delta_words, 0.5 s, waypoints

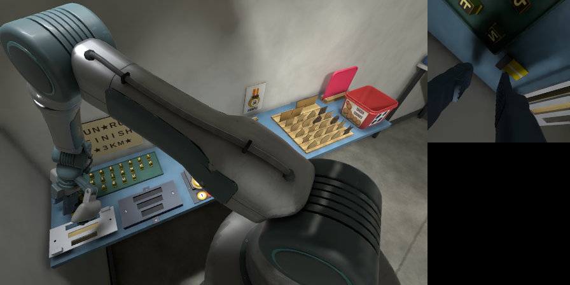R -474 692 349, -38 90 -21, 79 20 -58, 39. Base. Camera 733, 0 73 68, 100 0 0

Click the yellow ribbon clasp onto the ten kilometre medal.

R right 9 down 3 away 6 tipaway 11 ccw 34 tipright 6
